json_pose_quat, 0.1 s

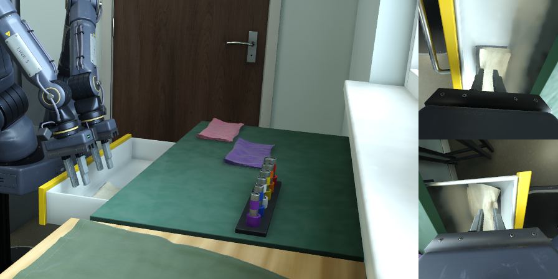R 339 -297 750, 30 0 -95, -95 0 -30, 20. L 339 -145 748, 29 0 -96, 96 0 29, 20. Base. Camera 912 -1481 1206, -20 95 -25, 97 22 6
{"right": {"position": [0.339, -0.297, 0.750], "rotation": [0.107, -0.699, 0.699, -0.106], "gripper": 0.020}, "left": {"position": [0.339, -0.145, 0.748], "rotation": [0.107, 0.700, 0.698, 0.104], "gripper": 0.020}, "base": [0.000, 0.000, 0.000]}

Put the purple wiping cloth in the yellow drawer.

{"right": {"position": [0.340, -0.296, 0.764], "rotation": [0.107, -0.699, 0.699, -0.107]}, "left": {"position": [0.340, -0.145, 0.763]}}
